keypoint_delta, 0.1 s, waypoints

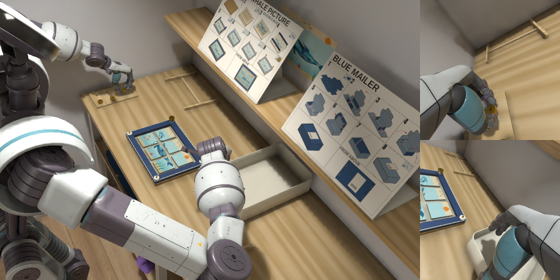R 88 1207 1118, -1 100 0, 41 0 91, 110, tips 22 -7 153, 34 123 155, 9 123 155. L -351 1290 1726, 0 100 0, -71 0 -70, 16, tips 21 -40 152, 33 -77 154, 9 -76 154. Base. Camera 1342, 4 68 73, 100 -5 0

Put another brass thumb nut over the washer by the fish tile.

R499500500505501504498500497t500500500i500500500m501499501 L530497483509501511492501488t501492498i500505499m500503499 B500500500
